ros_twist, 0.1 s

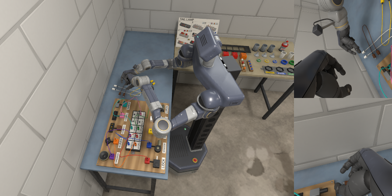R 540 -274 179, 48 48 -74, 71 -71 0, 13, tips 15 27 124, 15 66 126, 7 43 74, -10 41 66, -22 39 59. L 516 -117 308, 61 -12 -78, 19 98 0, 12, tips 15 -28 124, 15 -67 125, 6 -43 74, -10 -41 66, -21 -39 60. Base. Camera 511 763 1289, -9 -61 -79, -99 15 0

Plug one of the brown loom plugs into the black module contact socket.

right_twist: {linear: {x: 0.000, y: 0.000, z: 0.000}, angular: {x: 0.00, y: 0.00, z: 0.00}}
right_gripper: {position: 0.013}
right_thumb: {thumb_x: 0.000, thumb_y: 0.000, thumb_z: 0.000}
right_index: {index_x: 0.000, index_y: 0.000, index_z: 0.000}
right_middle: {middle_x: 0.000, middle_y: 0.000, middle_z: 0.000}
right_ring: {ring_x: 0.000, ring_y: 0.000, ring_z: 0.000}
right_little: {little_x: 0.000, little_y: 0.000, little_z: 0.000}
left_twist: {linear: {x: 0.000, y: 0.000, z: 0.000}, angular: {x: 0.00, y: 0.00, z: 0.00}}
left_gripper: {position: 0.013}
left_thumb: {thumb_x: 0.000, thumb_y: 0.000, thumb_z: 0.000}
left_index: {index_x: 0.000, index_y: 0.000, index_z: 0.000}
left_middle: {middle_x: 0.000, middle_y: 0.000, middle_z: 0.000}
left_ring: {ring_x: 0.000, ring_y: 0.000, ring_z: 0.000}
left_little: {little_x: 0.000, little_y: 0.000, little_z: 0.000}
cmd_vel: {linear: {x: -0.054, y: -0.041}, angular: {z: -0.22}}
